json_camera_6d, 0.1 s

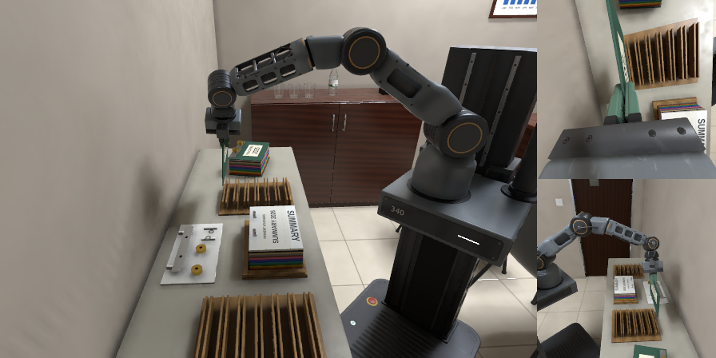R -131 -117 925, -8 56 82, 100 4 7, 3. Base. Camera 569, -1 -89 -46
{"arm": {"position": [-0.131, -0.117, 0.925], "rotation": [-0.010, -0.825, 0.565, 0.997, 0.036, 0.070], "gripper": 0.003}, "base": [0.000, 0.000, 0.000]}

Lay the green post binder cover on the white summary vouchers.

{"arm": {"position": [-0.116, -0.122, 0.885], "rotation": [0.039, -0.821, 0.569, 0.985, 0.129, 0.118], "gripper": 0.000}, "base": [0.000, 0.000, 0.000]}
